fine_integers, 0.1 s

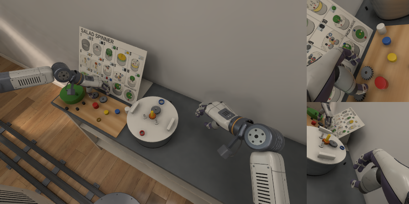R 580 -207 198, 17 30 -94, 47 81 35, 27, tips 15 26 124, 24 68 126, 6 68 125, -9 40 66, -21 39 60. L 544 320 56, 0 -1 -100, -77 64 0, 61, tips 15 -9 125, 24 -85 126, 6 -84 126, -10 -40 66, -21 -39 59. Base. Camera 241 -194 753, 47 29 -83, 49 -87 -2
57959,-20668,19802,7830,29027,5173,2661,1474,2600,12437,2390,6771,12554,627,6750,12525,-948,4012,6559,-2118,3877,5957,54431,31967,5611,13253,-28435,56,6055,1478,-901,12462,2417,-8484,12596,579,-8427,12552,-972,-3983,6584,-2119,-3889,5927,0,0,0

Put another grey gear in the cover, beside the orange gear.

57980,-20723,19779,7830,29030,5177,2628,1486,2541,12437,2390,6789,12558,630,6789,12560,-950,4015,6574,-2100,3878,5959,54527,31942,5357,13264,-28460,24,6046,1484,-900,12463,2414,-8503,12595,575,-8445,12554,-977,-3975,6584,-2090,-3892,5928,0,-13,1
